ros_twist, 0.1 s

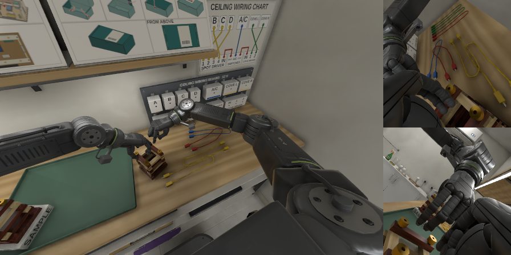R 510 -38 154, -10 58 -81, -14 80 59, 0, tips 17 37 67, 15 39 104, 5 37 62, -9 33 56, -18 32 50. L 468 19 149, 0 1 -100, -21 98 1, 29, tips 13 -18 104, 20 -60 106, 5 -60 105, -8 -34 55, -18 -33 50. Base. Head -25 44. Camera 129 -35 570, 65 -30 -70, -42 -91 0

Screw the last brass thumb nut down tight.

right_twist: {linear: {x: 0.001, y: 0.002, z: -0.007}, angular: {x: 0.01, y: 0.01, z: 0.11}}
right_gripper: {position: 0.000}
right_thumb: {thumb_x: 0.000, thumb_y: 0.000, thumb_z: 0.000}
right_index: {index_x: 0.000, index_y: 0.000, index_z: 0.000}
right_middle: {middle_x: 0.000, middle_y: 0.000, middle_z: 0.000}
right_ring: {ring_x: 0.000, ring_y: 0.000, ring_z: 0.000}
right_little: {little_x: 0.000, little_y: 0.000, little_z: 0.000}
left_twist: {linear: {x: -0.044, y: -0.009, z: -0.001}, angular: {x: 0.05, y: 0.00, z: 0.66}}
left_gripper: {position: 0.030}
left_thumb: {thumb_x: 0.000, thumb_y: 0.000, thumb_z: 0.000}
left_index: {index_x: 0.000, index_y: 0.000, index_z: 0.000}
left_middle: {middle_x: 0.000, middle_y: 0.000, middle_z: 0.000}
left_ring: {ring_x: 0.000, ring_y: 0.000, ring_z: 0.000}
left_little: {little_x: 0.000, little_y: 0.000, little_z: 0.000}
cmd_vel: {linear: {x: 0.000, y: 0.000}, angular: {z: 0.00}}
head: {pan: 0.00, tilt: 0.00}
